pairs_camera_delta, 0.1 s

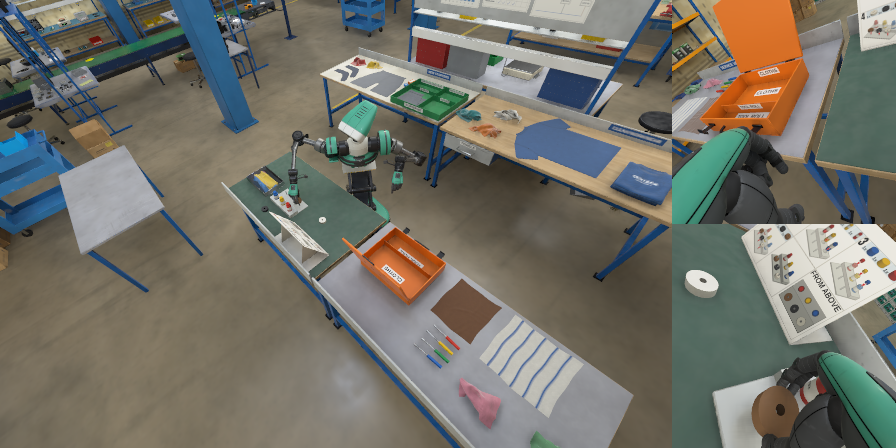R -305 -193 2240, 12 62 77, -12 78 -61, 49, tips 15 15 124, 24 80 126, 7 79 125, -10 43 56, -22 41 51. L 410 -249 2038, -7 68 73, 14 -72 68, 23, tips 15 -21 124, 15 -73 125, 6 -43 74, -10 -40 66, -21 -39 60. Base. Camera 1656, -12 -62 -78

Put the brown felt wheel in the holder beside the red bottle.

R: position x=+0 y=+2 z=+2 grip=-15 thumb thumb_x=+1 thumb_y=+13 thumb_z=-2 index index_x=-1 index_y=-7 index_z=-1 middle middle_x=+0 middle_y=-6 middle_z=-1 ring ring_x=+0 ring_y=-1 ring_z=+1 little little_x=+1 little_y=+0 little_z=+1 | L: position x=+0 y=+0 z=+0 grip=-1 thumb thumb_x=+0 thumb_y=+0 thumb_z=+0 index index_x=+0 index_y=+0 index_z=+0 middle middle_x=+0 middle_y=+0 middle_z=+0 ring ring_x=+0 ring_y=+0 ring_z=-1 little little_x=+0 little_y=+0 little_z=-1 | base forward=+0 left=+0 turn_left=+0.0
